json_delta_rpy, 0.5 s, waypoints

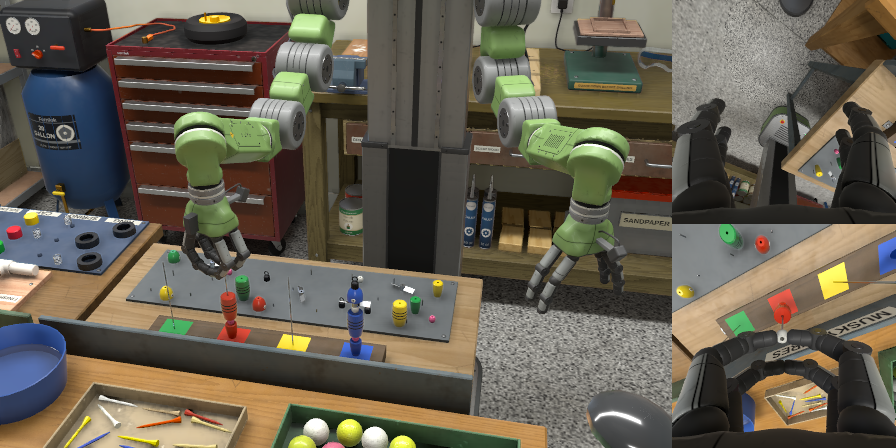R 633 -250 182, 0 0 -100, 38 93 0, 7, tips 18 -13 131, 18 10 131, -18 6 129, -18 -6 129. L 538 365 162, 0 1 -100, 53 -85 -1, 126, tips 18 74 147, 18 -74 147, -18 -74 147, -18 74 147. Base. Camera 1589 222 871, -84 -22 -50, -24 97 -2

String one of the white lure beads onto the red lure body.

{"right": {"position": {"x": 0.1, "y": 0.6, "z": -10.9}, "rotation": {"roll": 0.0, "pitch": -0.3, "yaw": -0.1}, "grip": 0.00, "thumb": {"thumb_x": 0.1, "thumb_y": 6.5, "thumb_z": -3.3}, "index": {"index_x": 0.0, "index_y": -8.8, "index_z": -4.8}, "middle": {"middle_x": 0.0, "middle_y": -6.0, "middle_z": -3.4}, "ring": {"ring_x": 0.0, "ring_y": 5.9, "ring_z": -3.4}}, "left": {"position": {"x": 0.3, "y": -0.2, "z": -0.6}}, "base": {"forward": -0.2, "left": 0.0, "turn_left": 0.0}}
